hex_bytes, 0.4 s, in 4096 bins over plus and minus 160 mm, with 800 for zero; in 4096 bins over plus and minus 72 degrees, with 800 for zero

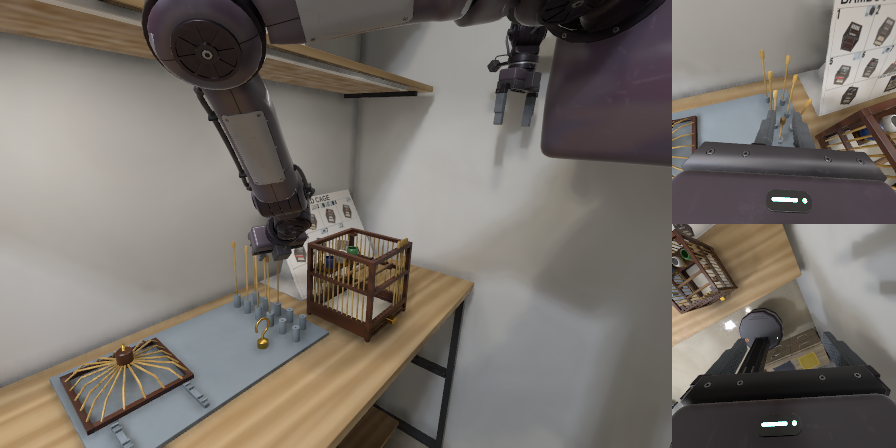R 461 -41 908, 0 100 0, 86 0 51, 110. L -149 285 730, -36 66 67, 87 -2 49, 24. Base. Camera 487, 1 27 96, 100 -4 0

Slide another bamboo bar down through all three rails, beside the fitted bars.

8008008008008008000007FC8097FD800800800F03800800800
